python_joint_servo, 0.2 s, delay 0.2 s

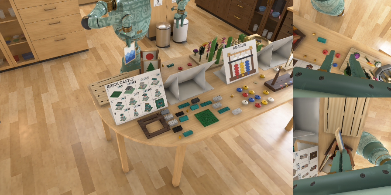R joints 85 60 -74 111 131 -123 -10, 426 -298 369, 1 0 -100, -97 -22 -1, 4. L joints 75 63 -71 123 125 -120 99, 376 277 330, 0 0 -100, 1 100 0, 40. Torso joints 430. Base. Camera 1681 -1053 1209, -59 42 -69, 60 80 -2
right.servo_j([1.477, 1.050, -1.292, 1.944, 2.288, -2.149, -0.170])
right.gripper.move(0.004)
left.servo_j([1.308, 1.097, -1.235, 2.153, 2.187, -2.088, 1.726])
left.gripper.move(0.040)
torso.move(0.430)
base.move(0.000, 0.000, 0.000)

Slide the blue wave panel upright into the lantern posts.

right.servo_j([1.619, 0.829, -1.294, 1.916, 2.488, -2.289, -0.335])
right.gripper.move(0.000)
